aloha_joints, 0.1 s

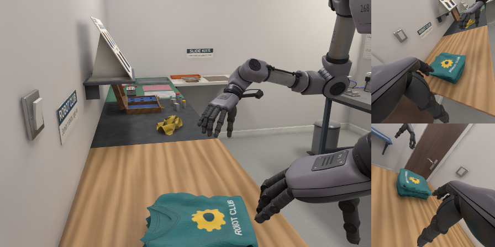R joints -14 23 121 62 -64 -47, 393 -210 184, 18 27 -95, 54 77 32, 96, tips 15 -12 123, 26 105 124, 5 106 126, -16 107 121, -40 102 103. L joints -42 71 134 52 -29 10, 327 303 235, -3 -19 -98, -82 56 -9, 96, tips 15 12 123, 26 -106 124, 5 -106 126, -16 -106 122, -40 -102 103. Torso joints 613. Base. Camera 506 670 501, 0 -95 -31, -100 0 -1
[-0.727, 1.248, 2.340, 0.900, -0.503, 0.180, 1.00, 0.015, 0.012, 0.123, 0.026, -0.106, 0.124, 0.005, -0.106, 0.126, -0.016, -0.106, 0.122, -0.040, -0.102, 0.103, -0.249, 0.406, 2.119, 1.086, -1.110, -0.820, 1.00, 0.015, -0.012, 0.123, 0.026, 0.105, 0.124, 0.005, 0.106, 0.126, -0.016, 0.107, 0.121, -0.040, 0.102, 0.103, 0.613, 0.000, 0.000, 0.000]

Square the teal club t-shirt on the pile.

done
